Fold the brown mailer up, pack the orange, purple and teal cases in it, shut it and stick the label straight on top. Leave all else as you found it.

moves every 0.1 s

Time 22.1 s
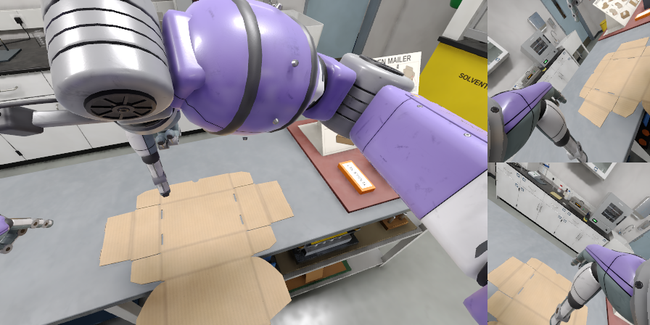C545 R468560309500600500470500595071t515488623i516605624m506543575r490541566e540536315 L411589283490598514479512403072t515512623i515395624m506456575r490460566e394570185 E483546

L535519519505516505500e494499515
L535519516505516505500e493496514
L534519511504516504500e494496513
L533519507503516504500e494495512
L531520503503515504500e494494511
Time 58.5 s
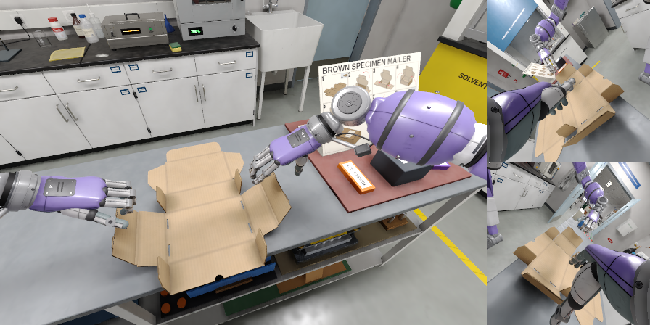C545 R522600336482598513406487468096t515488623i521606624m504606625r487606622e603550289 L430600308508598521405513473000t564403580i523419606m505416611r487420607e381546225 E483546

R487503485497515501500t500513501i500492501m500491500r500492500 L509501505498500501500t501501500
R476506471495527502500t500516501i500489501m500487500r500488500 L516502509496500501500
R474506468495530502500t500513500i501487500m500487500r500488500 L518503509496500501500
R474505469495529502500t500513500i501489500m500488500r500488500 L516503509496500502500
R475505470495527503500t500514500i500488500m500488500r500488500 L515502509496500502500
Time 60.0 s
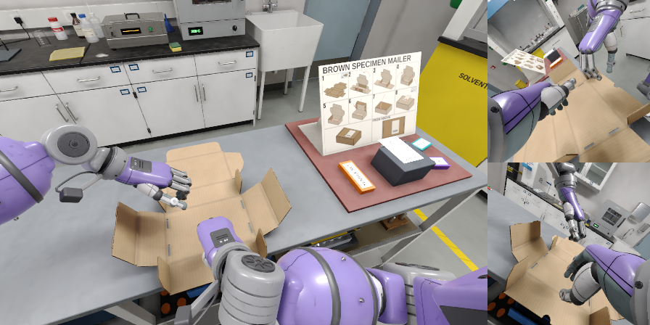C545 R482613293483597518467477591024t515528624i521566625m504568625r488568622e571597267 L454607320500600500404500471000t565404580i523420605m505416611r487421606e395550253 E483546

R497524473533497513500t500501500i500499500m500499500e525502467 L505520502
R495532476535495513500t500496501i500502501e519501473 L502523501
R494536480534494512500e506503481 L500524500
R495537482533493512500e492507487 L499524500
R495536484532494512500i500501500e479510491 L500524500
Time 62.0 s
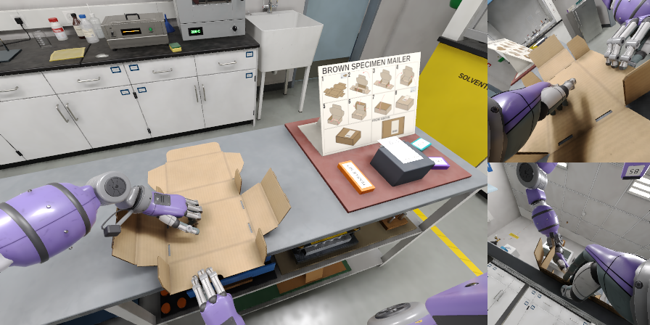C545 R475637286449532580483405527006t516538623i521557624m504560624r488560622e564603255 L455638321501600501404501471000t565404580i523420605m505418609r487421606e403565254 E483546

Rt501507498i500495499m500497500 L498505499
Rt501514494i500489496m500495498r500495500 Lm500497503
Rt504528486i499483492m501491496 Lm500497504
Rt504527485i499483491
Rt504528485i499481491m501492497r500497500 Lm499496505
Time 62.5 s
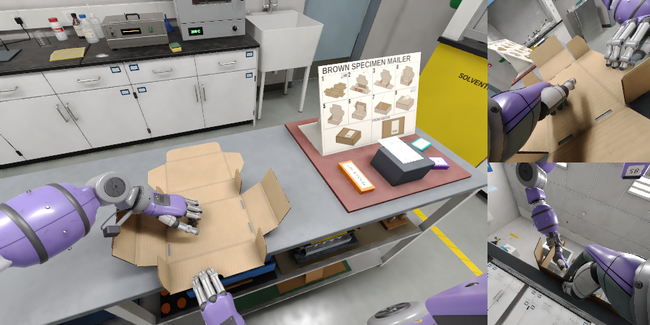C545 R475637286449532580483405527000t516542622i522555624m505556623r487556622e564603255 L455638321501600501404501471000t565404580i523420605m505417609r487421606e403565254 E483546

Rr501494497
Ri498480491m500492497
Rt504528485m500491497r501494497 Lm499495505
R501500501498500499500t504529484r500496498 L499505499
R500495503489501497500 L499501499m500494505
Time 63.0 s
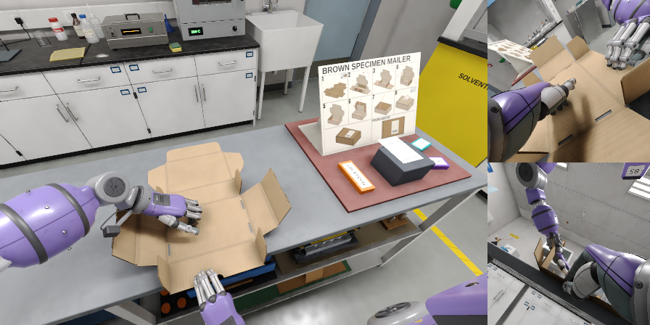C545 R475637286449533579482405527000t515541622i518554624m505555624r488554621e564603256 L455637321501600501404501471000t565404580i523420605m505418610r487421606e403565254 E483546

R500489504480501494500 L499498500m500494505
R499485506476500493500 L499495500m500494504
R499484507476500493500e521491507 L500492500m500495502e496492502
R498485508476500493500t505531483m500492496r501498499e515492509 L500491500
R497487508476500493500e509494509 L500490500m500503497
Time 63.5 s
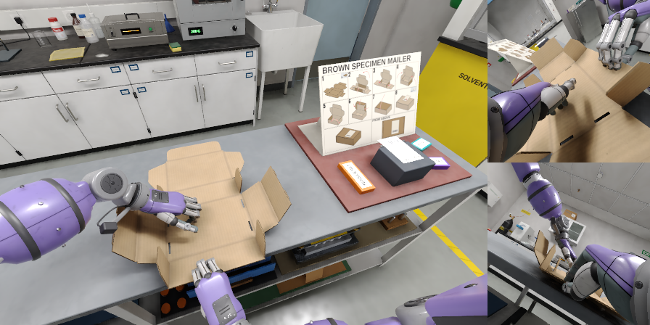C545 R475631288456567560472426562000t515540623i518553623m504555624r487554621e575599258 L455634321500600500404500471000t565404580i523420605m504411615r487421606e402562254 E483546

R497487509475500494500e504495511 L500490500m500504497
R497489510475500494500e500495515 L500490500m500504497
R497490511474500493500e495495520 L500490500
R497492512475500492500e490494523 L500491500
R496492513475500492500t505532482i502483492r500499500e487494526 L500489500
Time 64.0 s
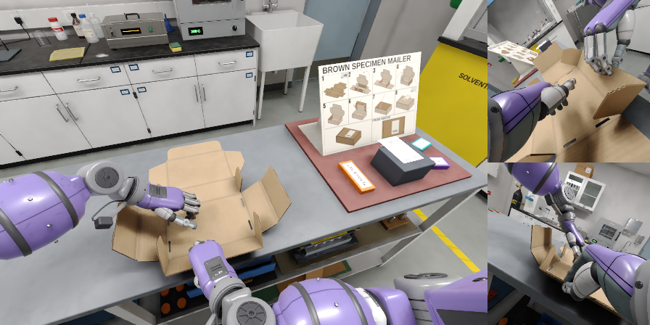C545 R473625292466591525465463586000t515540623i518553623m504556624r488554621e574596267 L455629321500600500404500471000t565404580i523420605m505415611r487421606e400560254 E483546

R495493513474500493500e484492528 L499487501
R496496513474500493500e483491528 L498487501
R496497514475500492500 L497487502
R496498514476500492500 L495488502
R496499513477500493500 L493488503
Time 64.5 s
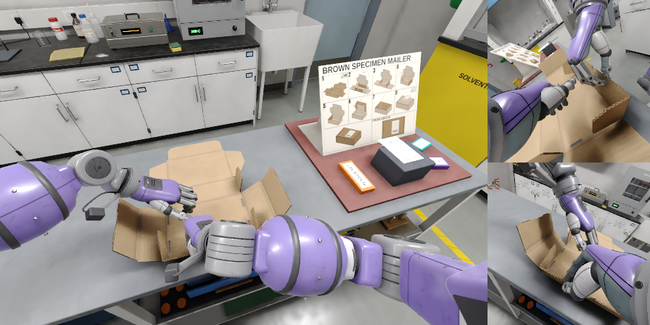C545 R472622298478596484463507593000t515540623i519553624m504556624r488554621e565592280 L454622321500600500404500471000t565404580i523420605m505415611r487421606e398557253 E483546

R496503512479500494500 L492489503
R497507510482500495500 L491491504500499501500
R498507505488501497500 L487490506499497505500
R499507501 L483488509497494510500t506502499
L474485514497492513500t506502499
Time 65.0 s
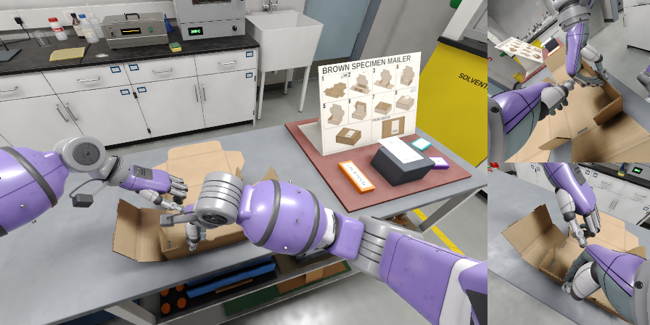C545 R470622302484591462464531588000t515540623i519552623m504555623r488554621e560589286 L447616324492600498406492466000t563404580i523420605m505415611r487421606e397552255 E483546

R500507498498500499500 L466485520497492514500t502501500
L465488527496492514500t500500499e511481520
L469495532496491515500t499500500
Rt505533481i500485493m500493497 L474502538496490515500
L478506539496490515500
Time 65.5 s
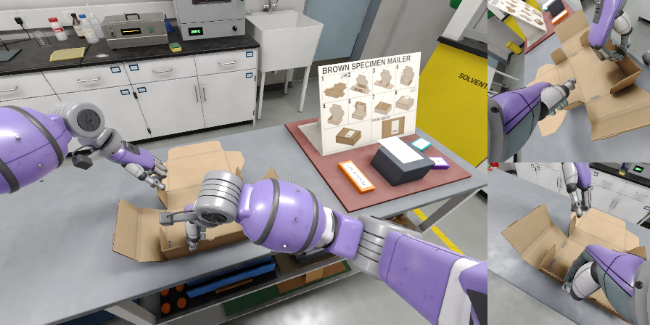C545 R470622302484591461464532588000t515540623i518552623m504555623r488554621e559589286 L429612339468594487419466453000t564405580i523420605m505415611r487421606e405545267 E483546

L488505525497494510500
Ri503483492m501494498 L496502509
L498500502501500501500
L500500501
Ri501484493 L500503502501500500500
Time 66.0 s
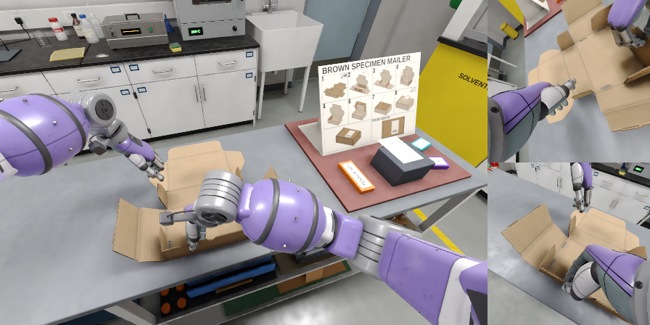C545 R470622302484591461464532588000t515540623i519552623m504555623r488554621e559589286 L425613345460590483425458450000t564405580i523420605m505415611r487421606e413544273 E483546

L499518511503499502500
L498532518506499503500
Rt503533481i498487494m500493497 L499534512
L500528502501501501500
L502517493497501499500
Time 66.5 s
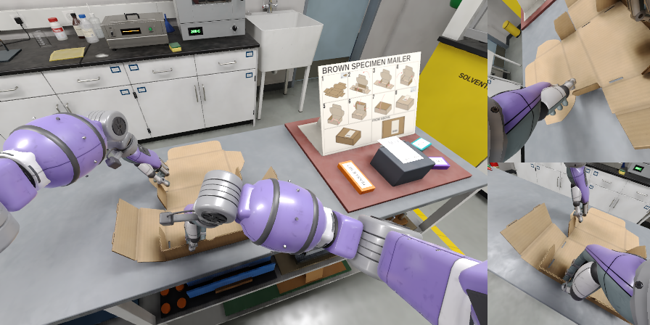C545 R470622302484591461465532588000t516540623i520553624m504555623r488554621e559589286 L425625349458590487426458447000t564405580i523420605m505416611r487421606e421551275 E483546

Ri500485493 L504507487495502497500
L506495485496502496500e483495492
L507487483498502497500e474490488
Rt503534481i497489496 L507483480498504496500
L507483479498506495500
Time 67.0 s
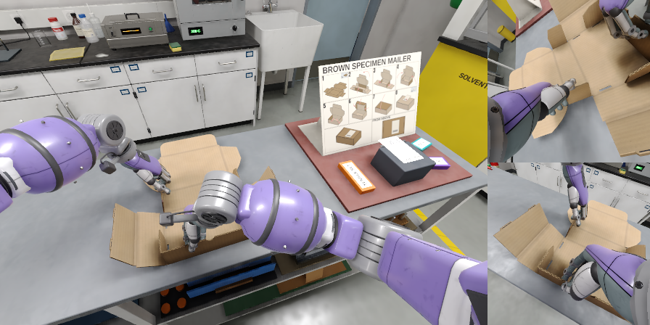C545 R470622302484591460464532588000t517540623i523552624m504554623r488554621e559589286 L428623341462591484422459453000t564405580i522419605m505416611r487421606e412549271 E483546

L507487478497508495500i501500499
Ri498487494m500495498 L508491475495509495500
L508495473494509495500
L507498474495509495500
Ri500486493 L508500473497509496500i502499501
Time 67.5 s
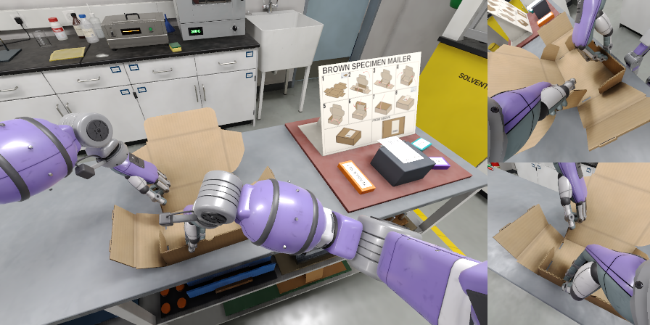C545 R470622302484590460464532588000t516540623i520552624m504554623r488554621e559589286 L432617329469593483412465467000t564405580i522420604m505415611r487421606e403548264 E483546

L508502473499507498500i502499501e486498486
L508506473500506500500
Ri498488495 L507508475501504501500i499500500m501498501
L504507484501503501500i499500500m502498501
L501504494m502497502
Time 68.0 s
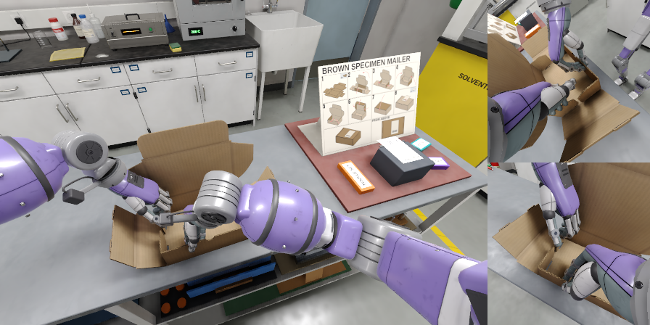C545 R470623302484590460464532588000t516540623i521552624m504554623r488554621e559589286 L436618317468594488409466474000t564405580i523419605m504417610r487421606e396548256 E483546

hold
Ri499486494
hold
L499504499m500497502
L500506494500499501500
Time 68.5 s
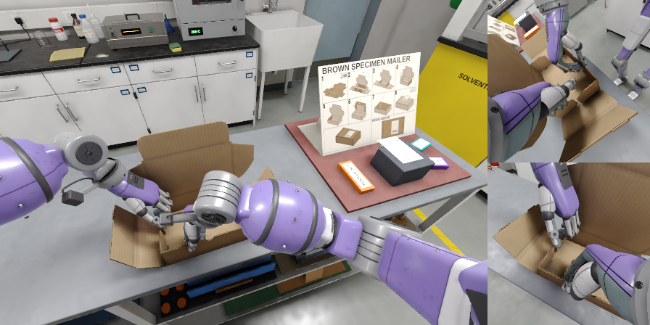C545 R470623302484590460464532588000t516540623i522552624m504554623r488554621e559589286 L436618316469594488409467475000t564405580i523419605m505417611r487421606e396548256 E483546

L501509488500498501500
L501510484500497501500
L501511483500498501500m500496502
L501512483500498501500
R501505499t502526487i499490495m501496498 L500510486500497502500
